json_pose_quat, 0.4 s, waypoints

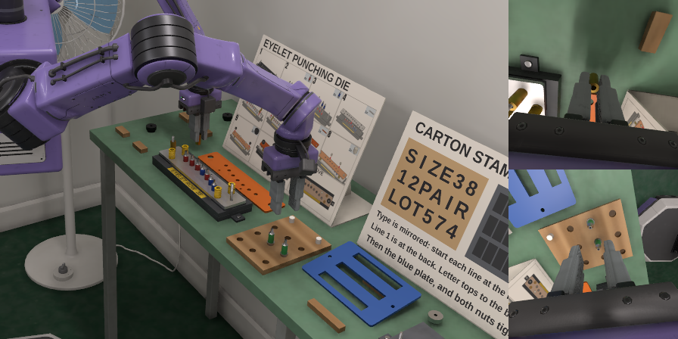R 540 -260 127, 0 0 -100, -98 -18 0, 30. L 476 215 43, 0 0 -100, 94 33 0, 13. Base. Camera 80 -1436 902, 28 83 -49, 96 -27 8
{"right": {"position": [0.540, -0.260, 0.127], "rotation": [0.001, -0.768, 0.641, 0.000], "gripper": 0.030}, "left": {"position": [0.476, 0.215, 0.043], "rotation": [0.000, 0.579, 0.815, -0.001], "gripper": 0.013}, "base": [0.000, 0.000, 0.000]}

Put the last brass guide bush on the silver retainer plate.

{"right": {"position": [0.540, -0.261, 0.128], "rotation": [-0.001, -0.767, 0.642, 0.002]}, "left": {"position": [0.477, 0.169, 0.112], "rotation": [0.000, 0.579, 0.816, -0.002], "gripper": 0.008}, "base": [0.000, 0.000, 0.001]}
